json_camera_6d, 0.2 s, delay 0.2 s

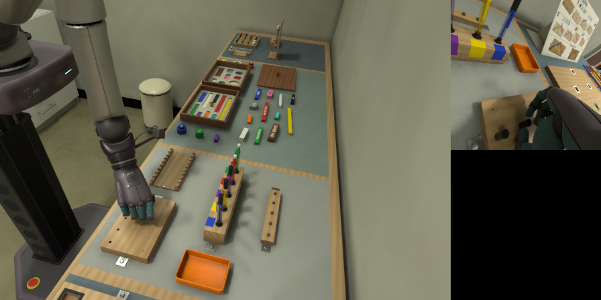R -207 162 751, -5 76 64, 50 58 -65, 10, tips 17 29 106, 17 65 108, 7 43 74, -10 40 66, -22 39 59. Base. Camera 649, 5 -76 -64
{"arm": {"position": [-0.207, 0.162, 0.751], "rotation": [0.867, -0.286, 0.407, 0.495, 0.578, -0.648], "gripper": 0.010, "thumb": [0.017, 0.029, 0.106], "index": [0.017, 0.065, 0.108], "middle": [0.007, 0.043, 0.074], "ring": [-0.010, 0.040, 0.066], "little": [-0.022, 0.039, 0.059]}, "base": [0.000, 0.000, 0.000]}

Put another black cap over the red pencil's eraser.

{"arm": {"position": [-0.207, 0.162, 0.750], "rotation": [0.867, -0.286, 0.407, 0.495, 0.578, -0.649], "gripper": 0.001, "thumb": [0.018, 0.034, 0.106], "index": [0.019, 0.056, 0.108], "middle": [0.007, 0.043, 0.074], "ring": [-0.010, 0.040, 0.065], "little": [-0.022, 0.039, 0.059]}, "base": [0.000, 0.000, 0.000]}
